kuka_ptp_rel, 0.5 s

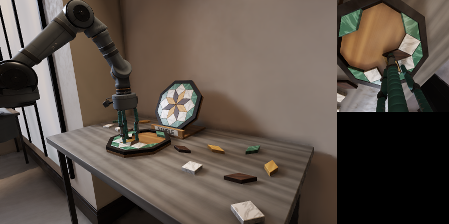R joints 45 -40 39 112 -8 32 2, 521 -144 41, 1 0 -100, -26 -96 0, 50. Torso joints 768. Base. Camera 76 -834 317, 70 68 -21, 69 -72 -6

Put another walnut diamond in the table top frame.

PTP_REL {A1 0.28, A2 4.51, A3 -0.56, A4 -6.29, A5 -2.14, A6 8.04, A7 -4.57}
GRIP(56.3)
